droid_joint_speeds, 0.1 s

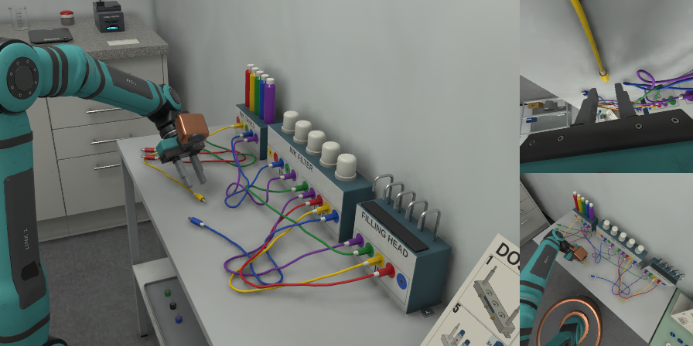R joints -50 3 116 -37 89 131, 487 295 48, 23 -67 -71, 94 33 0, 29. Camera 240 -906 710, 29 84 -46, 95 -32 2

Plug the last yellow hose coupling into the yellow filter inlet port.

[0.01, 0.05, 0.05, -0.01, -0.08, 0.06, 0.73]
